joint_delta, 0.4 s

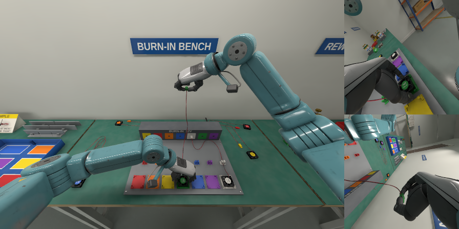R joints 87 22 -44 90 73 -77 -45, 610 -54 316, 58 7 -81, 0 100 8, 1, tips 18 34 107, 19 56 108, 7 45 63. L joints 67 22 -78 106 67 -58 -10, 391 -50 18, 0 -3 -100, -3 100 -3, 31, tips 14 -12 125, 15 -70 126, 6 -45 64. Torso joints 256. Base. Head 0 37. Camera 176 0 516, 80 0 -60, 0 -100 0

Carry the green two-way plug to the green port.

R500500500500500500500499t501508497i502490493m500500500 L501500501501501499501501t502496500i500493500m500501509
